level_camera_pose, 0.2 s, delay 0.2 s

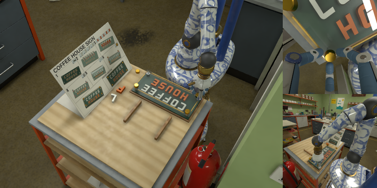R 303 1141 897, 0 100 1, 11 -1 99, 32, tips 0 -24 146, 21 12 146, -21 11 146. Base. Camera 1209, 1 79 62, 100 -1 0
R576785474500600501511499599032t500500500i500500500m500500500 B500500500

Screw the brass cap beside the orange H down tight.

R575785475500600501513499599026t500504500i496498500m504498500
